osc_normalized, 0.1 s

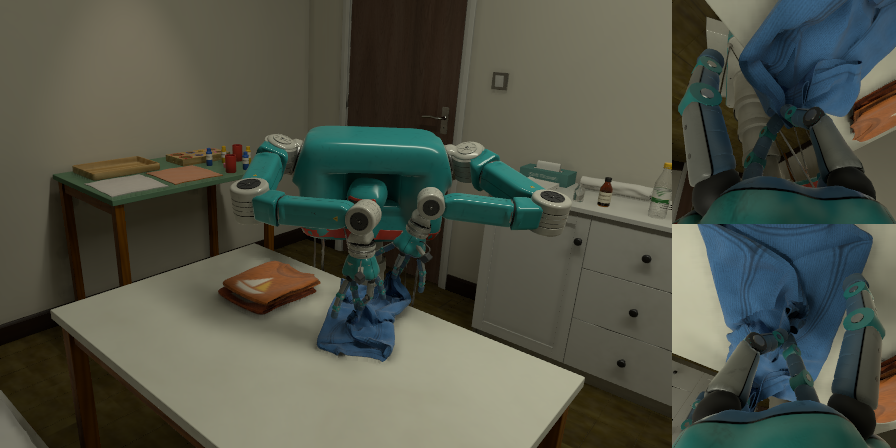R 479 -38 69, 2 0 -100, -75 -66 -2, 0, tips 0 -4 124, 75 0 122, 0 5 127, -75 0 122. L 308 61 73, -6 -33 -94, 89 -44 9, 0, tips 0 4 123, 76 0 121, 0 -8 121, -85 0 118. Base. Camera 1594 -90 655, -94 -1 -33, -2 100 3

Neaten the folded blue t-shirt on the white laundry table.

[-0.018, -0.013, -0.008, 0.008, -0.004, -0.001, 0.99, 0.000, 0.000, 0.000, 0.000, 0.000, 0.000, 0.000, 0.000, 0.000, 0.000, 0.000, 0.000, 0.000, 0.000, 0.000, 0.000, 0.000, 0.000, 1.00, 0.000, 0.000, 0.000, 0.000, 0.000, 0.000, 0.000, 0.000, 0.000, 0.000, 0.000, 0.000, 0.000, 0.000, 0.000]
